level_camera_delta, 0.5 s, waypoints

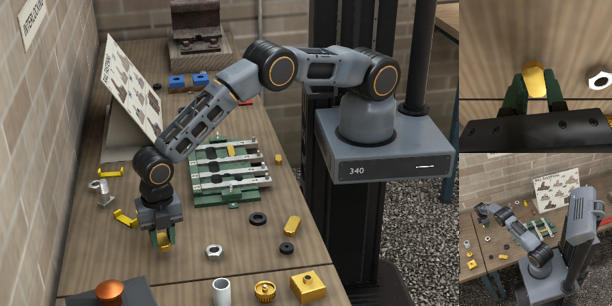R -189 820 1078, 0 100 1, 95 -1 32, 28. Base. Camera 874, -2 49 87, 100 4 0

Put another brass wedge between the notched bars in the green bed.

R583435464500491501472 B500500500
